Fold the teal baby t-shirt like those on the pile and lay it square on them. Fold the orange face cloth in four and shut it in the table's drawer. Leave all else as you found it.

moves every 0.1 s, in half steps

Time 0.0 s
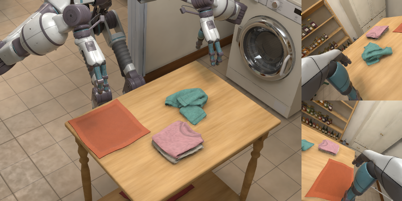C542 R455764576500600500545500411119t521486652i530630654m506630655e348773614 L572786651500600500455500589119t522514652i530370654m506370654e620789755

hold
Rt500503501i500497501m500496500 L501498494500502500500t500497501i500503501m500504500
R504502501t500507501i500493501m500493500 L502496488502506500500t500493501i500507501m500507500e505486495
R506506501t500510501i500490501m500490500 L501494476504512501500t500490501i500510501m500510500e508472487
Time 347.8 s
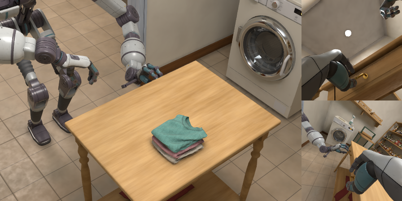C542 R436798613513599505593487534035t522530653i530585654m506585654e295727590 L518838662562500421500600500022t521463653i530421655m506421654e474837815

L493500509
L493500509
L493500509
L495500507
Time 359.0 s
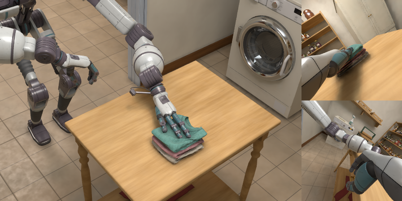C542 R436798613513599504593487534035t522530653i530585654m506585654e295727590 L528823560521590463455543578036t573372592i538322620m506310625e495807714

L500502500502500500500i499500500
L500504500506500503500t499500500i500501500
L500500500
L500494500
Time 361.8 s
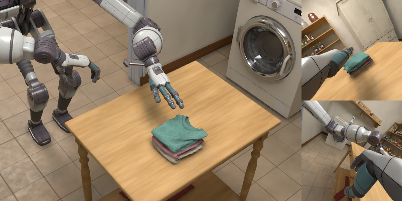C542 R435797613514599505593486534069t521513653i530603654m506603654e294727591 L520800581520591465454541579035t573372592i537323620m506311626e504805729

R493492493 L486476569506500503500
R491492493 L486478569506500503500
R491490493 L488478569505500505500
R491490493 L488480571507500505500
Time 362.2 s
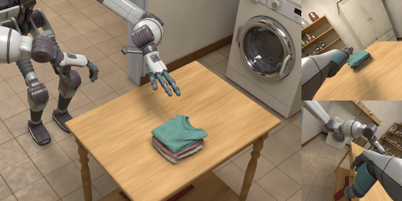C542 R433795611514599505593486534069t521513653i530603654m506603654e292727591 L517796596519593467453538580035t573372592i537323620m506311626e508804740

R491490493 L490480571
R489490492 L488482571506502503500e519486553
R489490490 L486484571508506503500e520482555
R491490493 L486482571507508505500e518482557
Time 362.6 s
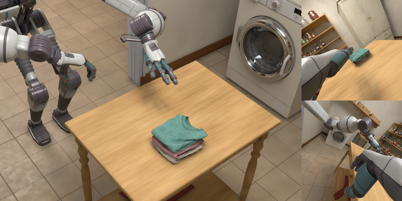C542 R431792610514599505593486534069t521513653i530603654m506603654e289727592 L514792611517594470454534582035t573372592i537323620m506311626e512802751

R493490493 L484484570507508505500e516484557
R493488493 L484484568506508503500e514482559
R491488493 L484486570506508503500
R491488493 L484486568507508505500
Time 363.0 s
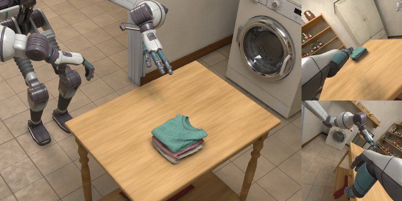C542 R429790608514599505593485534069t521513653i530603654m506603654e287727592 L511789626514595473458530586035t573372592i537323620m506311626e515798764

R493490495 L485490562507506505500
R495492495 L487490551506506503500
R497494495 L491494537
R497496495 L494496525502504502500
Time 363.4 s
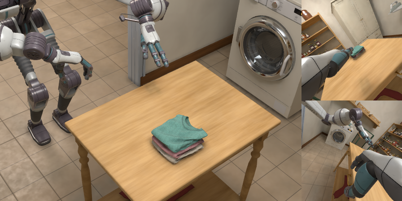C542 R428788607514599505593485534069t521513653i530603654m506603654e286727593 L508787637511596475461527588035t573372592i537323620m506311626e516796773

L496500514502502502500
hold
hold
hold
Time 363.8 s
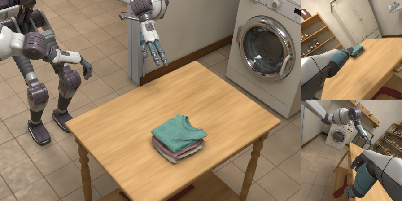C542 R428788607514599505593486534069t521513653i530603654m506603654e285727593 L508787639510597476462526589035t573372592i537323620m506311626e516795775

hold
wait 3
Lt503502501i500502502
Lt522522513i498512513m500508508
Lt526557536i495523521m499525520
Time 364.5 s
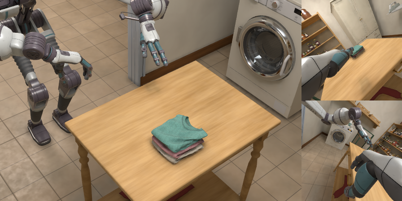C542 R428788607514599505593486534069t521513653i530603654m506603654e285727593 L508787639510597476462526589037t579376595i537326623m506312627e516795775

Lt501591554i494534526m499546526
Lt448610550i495532520m499543517
Lt430589528i497522512m500533509
Lt445548508i499514506m500516503
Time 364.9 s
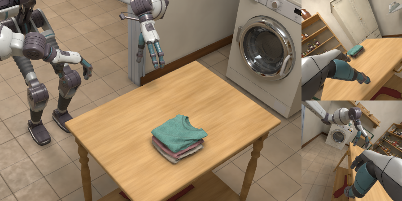C542 R428788607514599505593486534069t521513653i530603654m506603654e285727593 L508787639510597476462526589107t552490656i530363651m505362652e516795775

Lt476525496
Lt487510497
hold
hold
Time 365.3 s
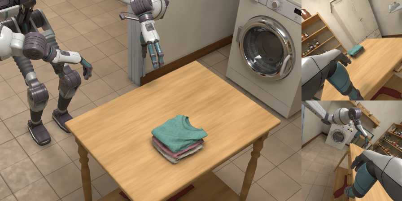C542 R428788607514599505593486534069t521513653i530603654m506603654e285727593 L508787639510597476462526589119t523513652i530370653m506369654e516795775

hold
hold
hold
hold
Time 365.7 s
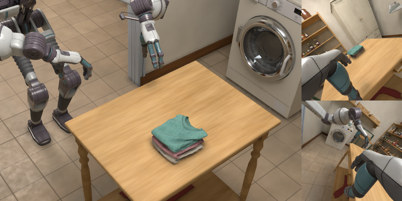C542 R428788607514599505593486534069t521513653i530603654m506603654e285727593 L508787639510597476462526589119t522514652i530370653m506369654e516795775

hold
hold
hold
hold
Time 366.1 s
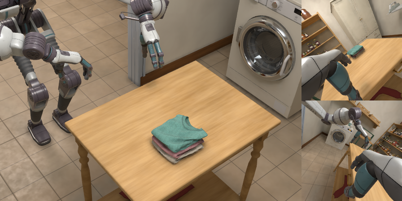C542 R428788607514599505593486534069t521513653i530603654m506603654e285727593 L508787639510597476462526589119t522514652i530370653m506369654e516795775

done
